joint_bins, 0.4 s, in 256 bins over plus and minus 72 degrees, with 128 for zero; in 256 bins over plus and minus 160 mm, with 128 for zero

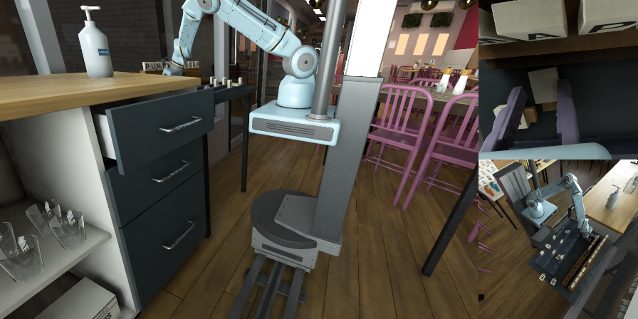R joints -32 55 -49 96 66 46 106, 688 33 831, 41 7 -91, 11 -99 -2, 37. Torso joints 453. Base. Camera -127 988 982, 37 -83 -42, -91 -42 3

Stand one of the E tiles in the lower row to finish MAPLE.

128 130 129 128 133 125 126 130 128 128 128 128
